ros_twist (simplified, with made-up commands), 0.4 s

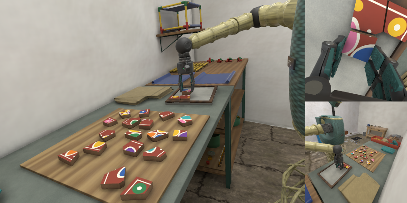R 582 -432 60, 0 -1 -100, 100 8 0, 48. Base. Camera 328 579 344, 41 -86 -31, -91 -38 -13

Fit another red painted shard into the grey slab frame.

twist: {linear: {x: 0.000, y: 0.000, z: -0.026}, angular: {x: 0.00, y: 0.00, z: 0.00}}
gripper: {position: 0.037}
cmd_vel: {linear: {x: 0.000, y: 0.000}, angular: {z: 0.000}}
